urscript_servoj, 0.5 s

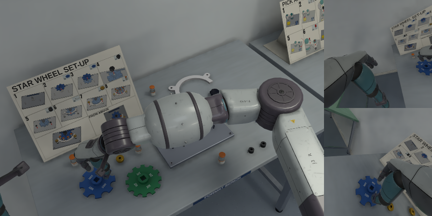R joints 137 45 -100 102 70 -61 49, 837 -133 71, 0 -1 -100, 97 26 0, 31, tips 21 23 153, 22 93 155, 8 54 93. L joints 143 43 -76 102 75 -94 57, 778 144 315, 0 1 -100, -100 -1 0, 119, tips 22 14 152, 30 -130 154, 6 -130 154. Torso joints 287. Camera 267 107 946, 49 -49 -72, -75 -66 -6
servoj([2.3985, 0.7889, -1.7380, 1.7821, 1.2239, -1.0625, 0.8528]) # right
rq_move(189) # right
set_thumb([0.021, 0.023, 0.153]) # right
set_index([0.022, 0.093, 0.155]) # right
set_middle([0.008, 0.054, 0.093]) # right
servoj([2.4892, 0.7488, -1.3203, 1.7756, 1.3131, -1.6335, 0.9892]) # left
rq_move(0) # left
set_thumb([0.022, 0.014, 0.152]) # left
set_index([0.030, -0.130, 0.154]) # left
set_middle([0.006, -0.130, 0.154]) # left
set_torso([0.287])

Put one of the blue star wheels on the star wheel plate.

servoj([2.3754, 0.7773, -1.7404, 1.7707, 1.2028, -1.0501, 0.8613]) # right
rq_move(187) # right
set_thumb([0.022, 0.023, 0.154]) # right
set_index([0.021, 0.094, 0.155]) # right
set_middle([0.008, 0.055, 0.093]) # right
servoj([2.4876, 0.7491, -1.3212, 1.7752, 1.3128, -1.6326, 0.9887]) # left
